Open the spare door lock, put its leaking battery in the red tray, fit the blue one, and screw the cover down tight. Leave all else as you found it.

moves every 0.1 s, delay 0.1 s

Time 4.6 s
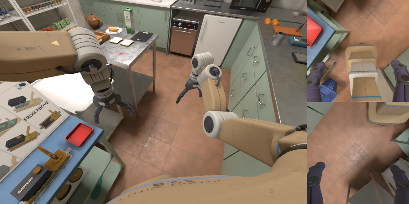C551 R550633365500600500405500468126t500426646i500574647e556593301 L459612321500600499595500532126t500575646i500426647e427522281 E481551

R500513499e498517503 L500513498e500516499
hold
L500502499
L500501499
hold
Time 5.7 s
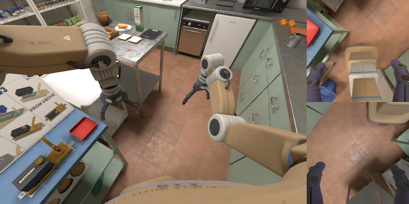C551 R564632359500600500402500478126t500426646i500574647e562594295 L469610324500600500598500522126t500575646i500426647e433522288 E487551

E633494
E643493
E639494
E620494
E591496
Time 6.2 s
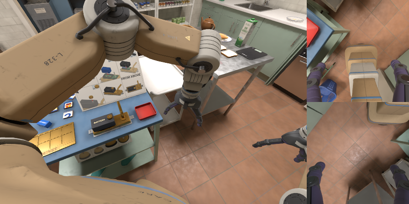C549 R632632287500600500411500546126t500426646i500574647e589594239 L536611322499600500589500454126t500575646i500426647e486523317 E527549

E555497
hold
hold
hold
hold
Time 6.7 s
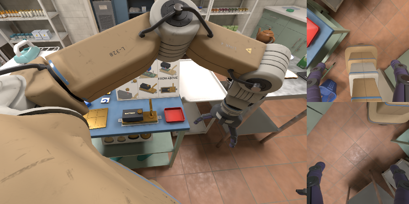C548 R642633252500600500425500567126t500426646i500574647e589594216 L558611310499600500575500433126t500575646i500426647e508523318 E542548

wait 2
L492495503500501500500t500495500i500506500
L484490508500502499500t500488500i500512500
L472492516500504499500t500488500i500512500
L461497522500505500500t500490500i500511500
L455500525500506501500t500493500i500511500
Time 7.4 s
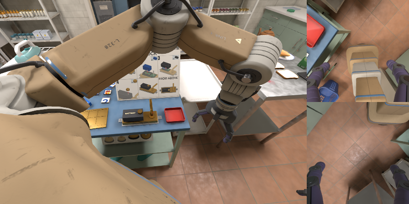C548 R642633252500600500426500567126t500426646i500574647e589594216 L552608313500600500572500431111t500564646i500437647e502520325 E542548

L452501526500507501500t500495500i500511500
L452501527500507500500t500495500i500511500
L453501526499507500500t500494500i500511500
L452501527499507501500t500493500i500511500
L452501527500507501500t500492500i500511500
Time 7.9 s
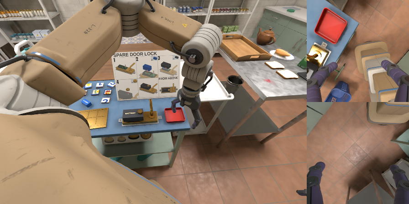C548 R642633252500600500426500567126t500426646i500574647e589594216 L528608327501600500563500423085t500554646i500452647e480518341 E542548

L453500526500507501500t500492500i500512500
L452500526500507501500t500492500i500511500e453498510
L453501526500506501500t500492500i500505500e454499506
L453501526500507501500t500492500i500504500e452502504
L454502526500507501500t500489500e455505501
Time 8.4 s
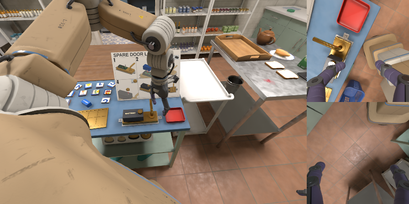C548 R642633252500600500426500567126t500426646i500574647e589594216 L500608343501600500552499414057t500541646i500468647e449518348 E542548

L454505526501507500500t500496499i500509498e456506498
L462516521501508500500t500486497i500524493e465513499
L471527515500508501500t500495499i500506499e480518501
L485529508500507501500t500498501i500493502e494515502
L494523503501505500500
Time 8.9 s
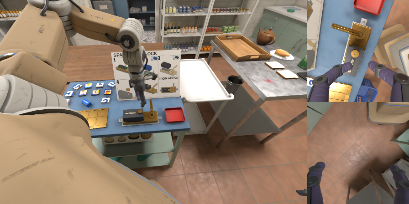C548 R642632252500600500426500567126t500426646i500574647e589594216 L482614354500600499540499408027t500527645i500484643e434523348 E542548

L499512499
L499505499t500501500
L500501499
hold
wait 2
L500500498
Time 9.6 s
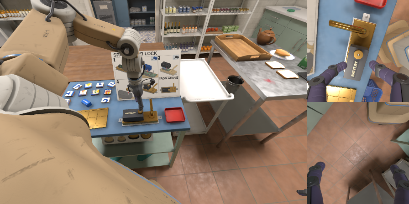C548 R642632252500600500426500567126t500426646i500574647e589594216 L480620355500600500536500407044t500531646i500470647e433526348 E542548

hold
L500501498
hold
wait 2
L501510499500509500500t500497499i500505499
L502520499500517500500t500490498i500516496
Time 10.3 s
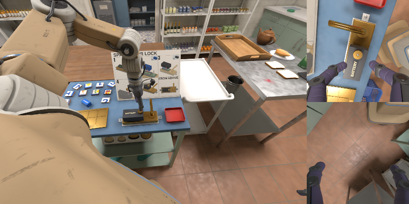C548 R642632252500600500426500567126t500426646i500574647e589594216 L481621354500600500535500406044t500530646i500470647e434527349 E542548

L501527500500516500500t500496499i500507498e507516504
L500528500500511500500t500488497i500516495e507520503
L499524499501506500500t500503501i500493502e506516502
L499517499e504510501
L500509498i500487504
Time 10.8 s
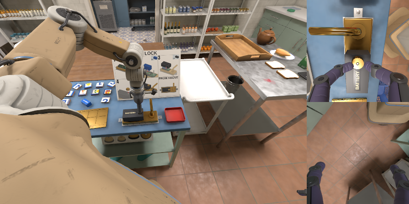C548 R642632252500600500426500567126t500426646i500574647e589594216 L481632354499600500514500401019t500520644i500485643e437533350 E542548

Li500485506
Li500483507
Li500491503
Lt500496500i500501502
L500501500i500503501
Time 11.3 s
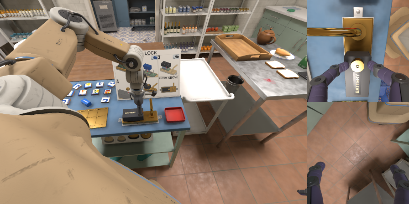C548 R642632252500600500426500567126t500426646i500574647e589594216 L481634354500600501514501401035t500527646i500475646e437533350 E542548

L500500500t500496501i500504501
Lt500501500i500505500
Lt500500499i500505500
Lt500500499i500506500
hold
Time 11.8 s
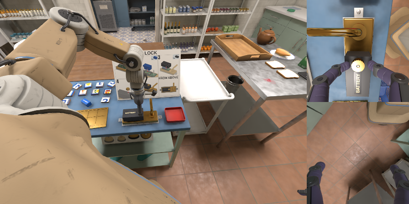C548 R642632252500600500426500567126t500426646i500574647e589594216 L481633355500600501514501401033t500527646i500478647e437533350 E542548

L500501498499497500500i500506500
L500501498499491499500i500506500
L500501498500473499500i500506500
L499501498500455500500i500502499
L499501498499445500500t500493498i500510496
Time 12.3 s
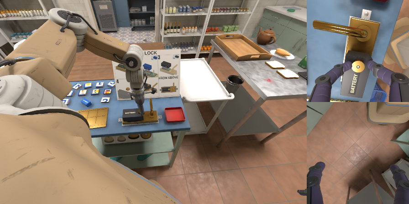C548 R642632252500600500426500567126t500426646i500574647e589594216 L481633355500600501548501412028t500526646i500482647e437534350 E542548

L499501498499442500500t500487496i500518492
L499501497500443500500t500484495i500525489e499501501
L499500497500443500500
L500500496500442500500t500489496i500524490
L501500496500443499500
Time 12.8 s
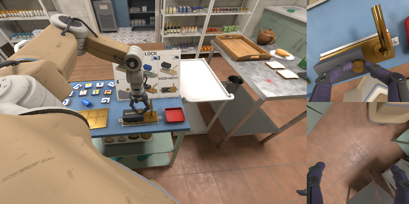C548 R642632252500600500426500567126t500426646i500574647e589594216 L481635355499600500599501487019t500519644i500484646e436537350 E542548

L501500497500443499500
L502500497499443499500
L502500497499443499500e501501501
L502499497500444500500
L503499498500443500500
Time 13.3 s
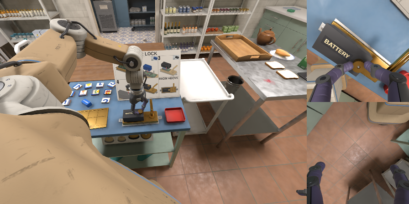C548 R642633252500600500426500567126t500426646i500574647e589595216 L481635354500600500561500579019t500520644i500484646e435540350 E542548

L503500499500443499500
L503500499501442499500
L503499499501443500500
L503500500500442500500
L502500501500443499500e500502500
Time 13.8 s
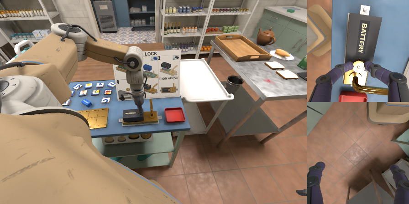C548 R642633252500600500426500567126t500426646i500574647e589594216 L481635354499600500464500593019t500520644i500485646e434542350 E542548

L502499501501443499500
L501500501501443499500
L501500501500443499500
L500499501500443500500e500501500
L500500501500443500500
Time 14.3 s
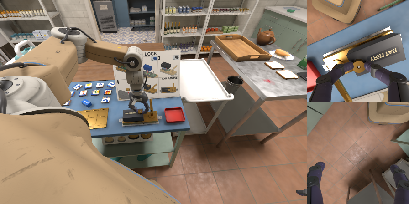C548 R642633252500600500426500567126t500426646i500574647e589594216 L481635354500600499401500517019t500520644i500485646e434544350 E542548

L499500501501443500500
L498500501501442500500e499497500
L498500501500444500500
L498500500500443500500e499497500
L498500499500446500500
